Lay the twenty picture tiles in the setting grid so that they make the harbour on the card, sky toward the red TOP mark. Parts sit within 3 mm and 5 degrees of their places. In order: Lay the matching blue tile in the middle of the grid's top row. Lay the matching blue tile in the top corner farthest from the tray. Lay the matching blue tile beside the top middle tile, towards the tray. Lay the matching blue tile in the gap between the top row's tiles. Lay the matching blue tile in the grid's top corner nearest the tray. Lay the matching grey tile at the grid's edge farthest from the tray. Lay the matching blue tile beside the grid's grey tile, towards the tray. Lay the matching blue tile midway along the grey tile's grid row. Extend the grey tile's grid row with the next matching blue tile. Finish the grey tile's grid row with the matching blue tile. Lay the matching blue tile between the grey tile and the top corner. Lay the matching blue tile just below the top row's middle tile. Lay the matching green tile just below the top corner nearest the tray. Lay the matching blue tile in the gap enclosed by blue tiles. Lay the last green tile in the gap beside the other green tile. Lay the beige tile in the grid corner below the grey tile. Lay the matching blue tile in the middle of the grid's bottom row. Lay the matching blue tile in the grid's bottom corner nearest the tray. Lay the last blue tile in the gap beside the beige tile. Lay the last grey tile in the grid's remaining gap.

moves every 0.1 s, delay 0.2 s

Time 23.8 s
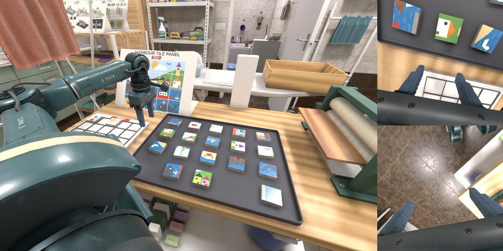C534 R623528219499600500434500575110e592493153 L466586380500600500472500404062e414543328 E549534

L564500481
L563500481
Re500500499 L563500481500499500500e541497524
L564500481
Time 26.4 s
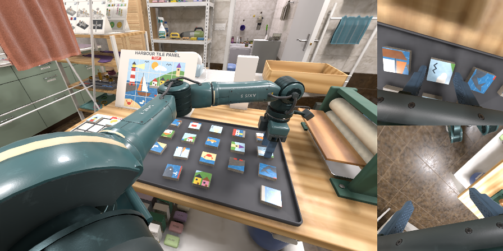C534 R623529219499600500434500575110e592493153 L567597350500600500475500403054e493546345 E549534

L500500500
L500500500501500500481
hold
hold
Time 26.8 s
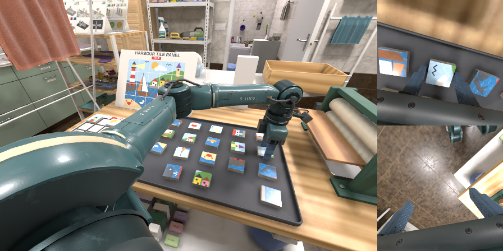C534 R623529219499600500434500575110e592493153 L567598350500600500475500403053e492546345 E549534

hold
hold
hold
L497490501
L492481502
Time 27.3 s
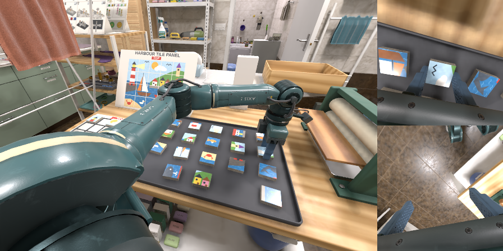C534 R623529219499600500434500575110e592493153 L567598350500600501475501403047e492546345 E549534

L476475507
L458478512
L443483517499501500500
L436490519
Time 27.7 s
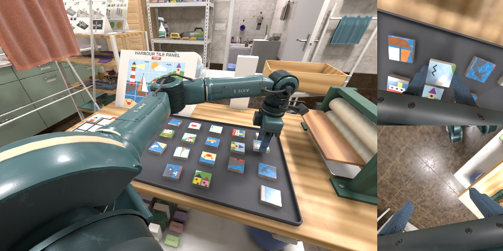C534 R623529219499600500434500575110e592493153 L557589353501600501475501403047e483543347 E549534

L433496520
L432500519
L433501519500501501500
L433501520
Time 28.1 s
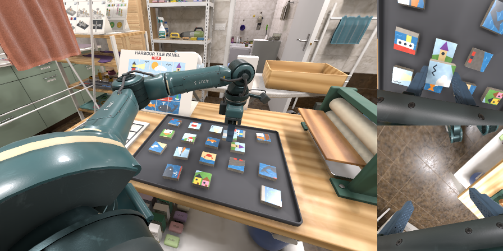C534 R623529219499600500434499575110e592493153 L530587361501600501474501403047e456543348 E549534

L433500520
L433500520
L435500519500501500500
L434500520
